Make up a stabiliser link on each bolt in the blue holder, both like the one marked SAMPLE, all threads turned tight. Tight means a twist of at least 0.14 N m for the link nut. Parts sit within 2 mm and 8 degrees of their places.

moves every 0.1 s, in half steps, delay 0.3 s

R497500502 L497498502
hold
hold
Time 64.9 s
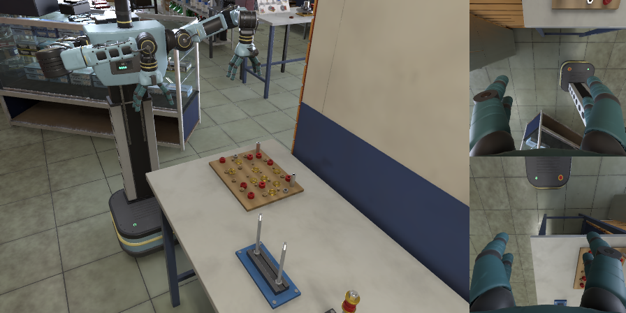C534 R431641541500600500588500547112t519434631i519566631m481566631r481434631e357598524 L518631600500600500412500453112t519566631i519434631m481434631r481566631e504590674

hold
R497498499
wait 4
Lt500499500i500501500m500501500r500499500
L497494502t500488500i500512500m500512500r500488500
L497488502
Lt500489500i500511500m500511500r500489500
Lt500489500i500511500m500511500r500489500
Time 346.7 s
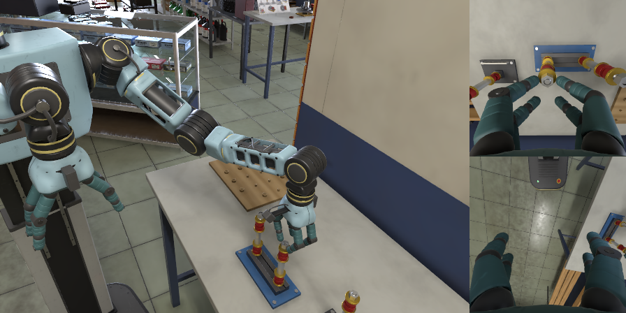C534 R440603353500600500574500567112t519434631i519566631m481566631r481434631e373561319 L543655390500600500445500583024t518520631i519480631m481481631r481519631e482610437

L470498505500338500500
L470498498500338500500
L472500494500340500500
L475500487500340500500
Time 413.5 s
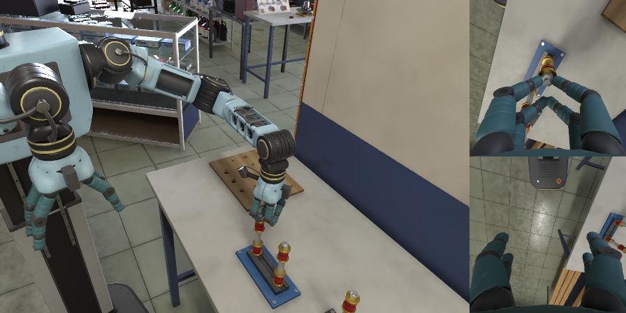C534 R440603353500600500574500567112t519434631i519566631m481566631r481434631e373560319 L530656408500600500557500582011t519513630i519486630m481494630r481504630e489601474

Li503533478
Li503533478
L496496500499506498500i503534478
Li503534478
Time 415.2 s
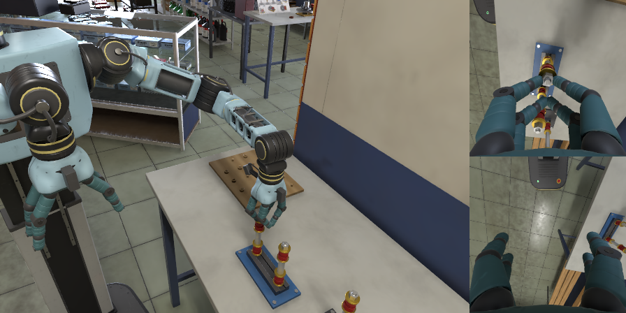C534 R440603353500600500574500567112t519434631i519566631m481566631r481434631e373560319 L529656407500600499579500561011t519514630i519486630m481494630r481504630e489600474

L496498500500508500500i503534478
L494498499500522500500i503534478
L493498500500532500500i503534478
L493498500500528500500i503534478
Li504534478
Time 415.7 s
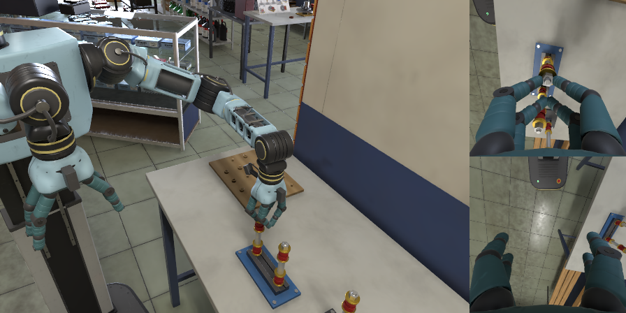C534 R440603353500600500574500567112t519434631i519566631m481566631r481434631e373560319 L529656407500600499580500560011t519514630i519486630m481494630r481504630e489600474

Li504534478
Li504534478
Li504534478
Li504534478
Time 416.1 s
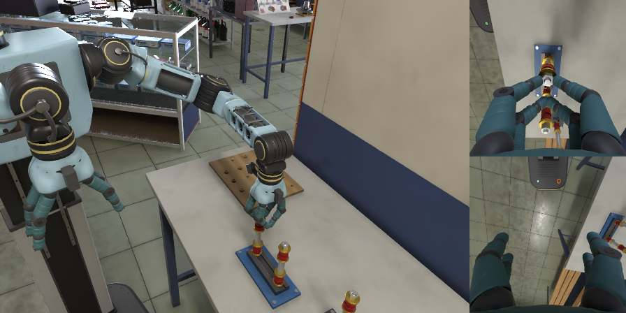C534 R440603353500600500574500567112t519434631i519566631m481566631r481434631e373560319 L528656407500600499587500549011t519514630i519486630m481494630r481504630e489600474

L497498502500506500500i504534478
L496498500500518500500i504534478
L493498500502530499500i504534478
L490498499502540499500i504534478
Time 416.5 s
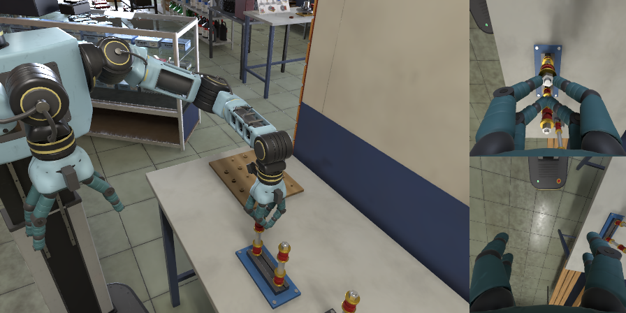C534 R440603353500600500574500567112t519434631i519566631m481566631r481434631e373560319 L528656407500600499588500548011t518514630i519486630m481494630r481504630e489600474

L490498499500540500500i504534478
Li504534478
Li504534478
Li504534478
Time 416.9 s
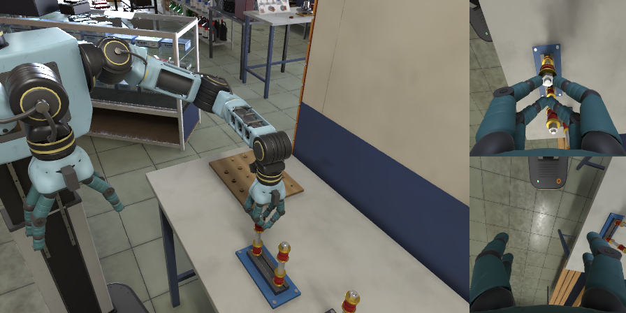C534 R440603353500600500574500567112t519434631i519566631m481566631r481434631e373560319 L527656407500600500595500533011t519514630i519486630m481494630r481504630e489600474

Li504534478
Li504534478
Li504534478
Lt500487494i503522489m500520488r500480488
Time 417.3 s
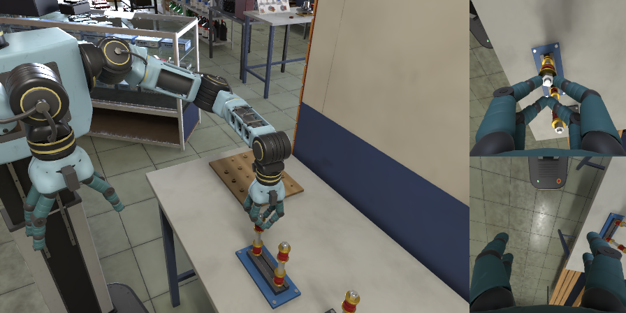C534 R440603353500600500574500567112t519434631i519566631m481566631r481434631e373560319 L527656406500600500596500527011t519514630i519486630m481494630r481504630e490599474

Lt500498499i501504498m500504498r500496498
Lt500502500i500498500m500498500r500502500
Lt500504500i500496500m500496500r500504500
Lt500507500i500494500m500490500r500510500
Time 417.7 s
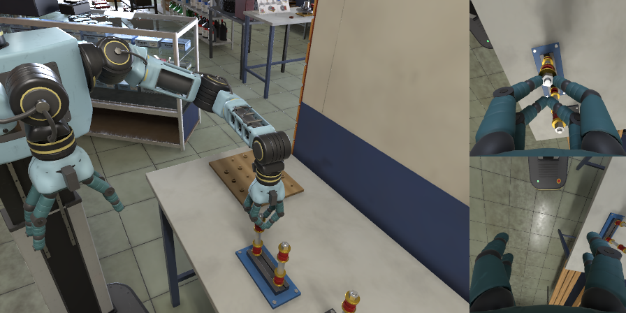C534 R440603353500600500574500567112t519434631i519566631m481566631r481434631e373560319 L527656406500600500596500527012t519514630i519486630m481494630r481504630e490599474

Lt500508500i500493500m500489500r500513500
L497498499t500503500i500496500
Lt500499500i500501500m500494500
Li500502500
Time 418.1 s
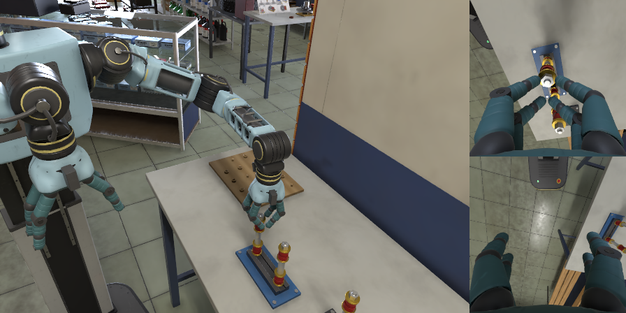C534 R440603353500600500574500567112t519434631i519566631m481566631r481434631e373560319 L527656407500600500596500526025t519521630i519480631m481486631r481513631e490599474

hold
hold
L496484500t500508500i500492500m500492500r500509500
L496468500501500497500
L497444499
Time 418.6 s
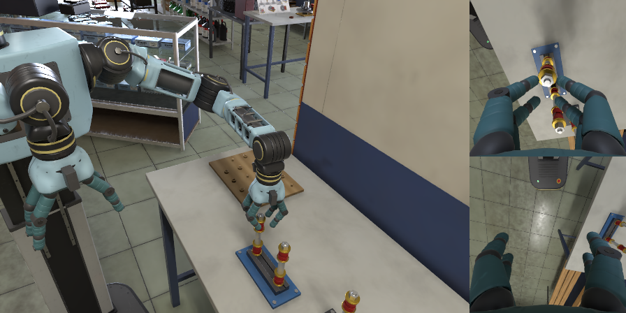C534 R440603353500600500574500567112t519434631i519566631m481566631r481434631e373561319 L527656407500600500597500526024t519520630i519480631m481480631r481519631e490599474

L497424499
L494400502500500500500t500501501
L487388506
L458408520
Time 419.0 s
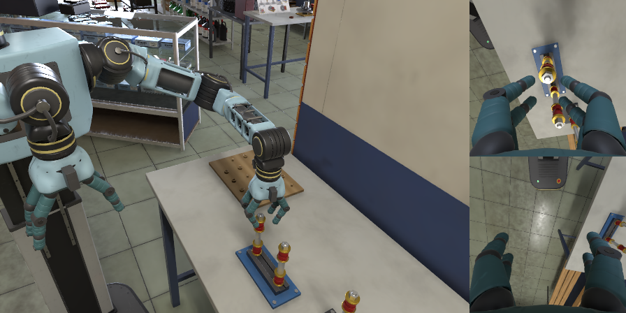C534 R440603353500600500574500567112t519434631i519566631m481566631r481434631e373561319 L527652407501600500597499526038t519527630i519473631m481473631r481527631e490598475

L429440533
L413472541
L413488541
L427496535
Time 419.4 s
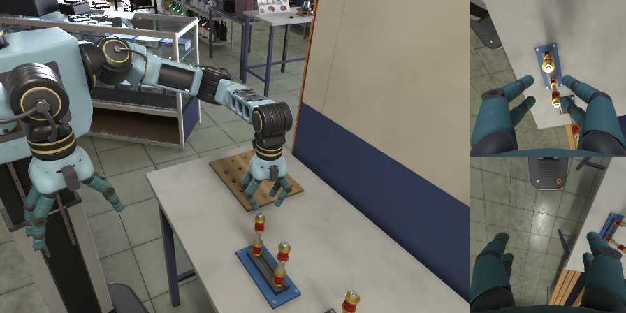C534 R440603353500600500574500567112t519434631i519566631m481566631r481434631e373561319 L525637407501600499597499526040t519528631i519472631m481472631r481528631e491594476

L443498527502500503500
L463500516
hold
hold
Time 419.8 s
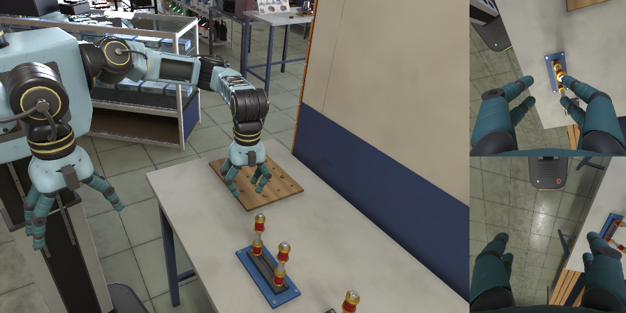C534 R440603353500600500574500567112t519434631i519566631m481566631r481434631e373561319 L513634413502600499597498526040t519528631i519472631m481472631r481528631e489588486

hold
L496498500
hold
hold
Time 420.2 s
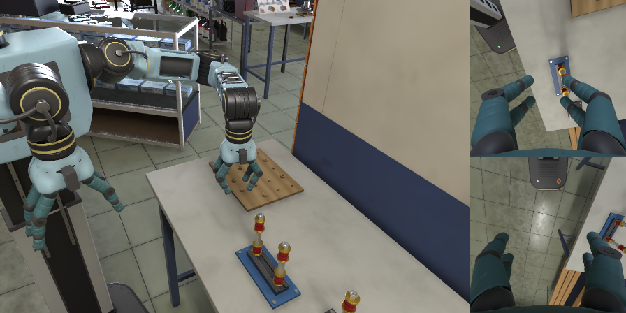C534 R440603353500600500574500567112t519434631i519566631m481566631r481434631e373561319 L509634415501600500597499526040t519528631i519472631m481472631r481528631e488586489

hold
hold
hold
hold
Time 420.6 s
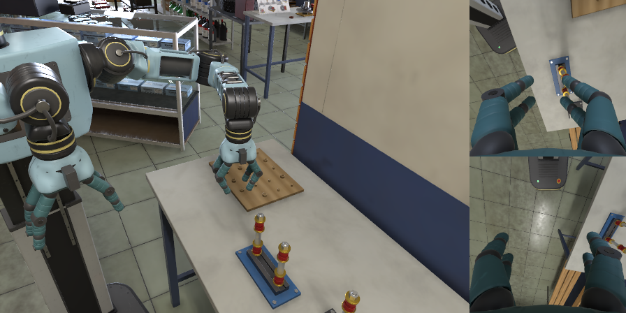C534 R440603353500600500574500567112t519434631i519566631m481566631r481434631e373561319 L509634415500600500597500526040t519528631i519472631m481472631r481528631e488586489

hold
hold
hold
hold
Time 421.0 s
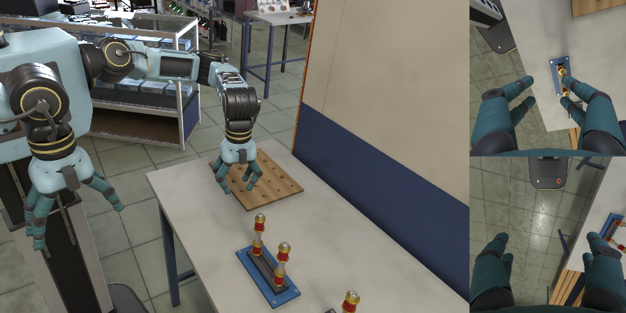C534 R440603353500600500574500567112t519434631i519566631m481566631r481434631e373561319 L509634415500600500597500526040t519528631i519472631m481472631r481528631e488586489

done
